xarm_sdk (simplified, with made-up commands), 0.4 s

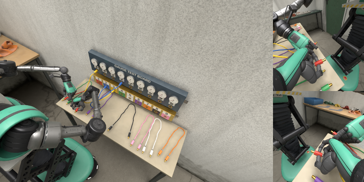R 328 -63 43, -46 -12 -88, -25 97 0, 2, tips 17 36 105, 21 60 107, 6 45 62, -10 43 56, -22 42 50. L 352 63 66, -46 8 -89, 16 99 0, 3, tips 18 -35 105, 18 -60 106, 6 -46 62, -11 -43 55, -22 -42 50. Base. Camera 48 -645 967, 58 26 -77, 50 -86 8
right.set_servo_cartesian([328.2, -62.9, 43.3, -179.8, -28.2, -165.9])
right.set_gripper_position(15)
right.move_thumb(17.2, 36.1, 104.7)
right.move_index(20.5, 60.5, 107.0)
right.move_middle(6.1, 45.3, 62.4)
right.move_ring(-10.2, 42.9, 55.8)
right.move_little(-21.9, 41.9, 50.5)
left.set_servo_cartesian([351.5, 63.5, 65.8, 179.8, -27.6, 171.0])
left.set_gripper_position(23)
left.move_thumb(18.1, -35.3, 104.9)
left.move_index(18.3, -60.0, 106.5)
left.move_middle(6.5, -45.7, 62.2)
left.move_ring(-10.6, -43.3, 54.8)
left.move_little(-21.9, -42.5, 49.9)
base.move(0.0, 0.0, 0.0)

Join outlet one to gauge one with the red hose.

right.set_servo_cartesian([328.5, -63.4, 48.9, -179.5, -28.2, -167.3])
right.set_gripper_position(0)
right.move_thumb(20.2, 47.6, 99.7)
right.move_index(20.5, 47.5, 100.0)
right.move_middle(6.2, 45.2, 62.4)
right.move_ring(-10.7, 43.3, 55.7)
right.move_little(-21.4, 41.9, 50.4)
left.set_servo_cartesian([351.8, 62.9, 66.5, 179.1, -27.7, 172.8])
left.set_gripper_position(0)
left.move_thumb(19.1, -43.6, 101.0)
left.move_index(20.3, -49.5, 100.4)
left.move_middle(6.5, -45.6, 62.3)
left.move_ring(-10.6, -43.3, 55.8)
left.move_little(-21.5, -41.9, 50.4)
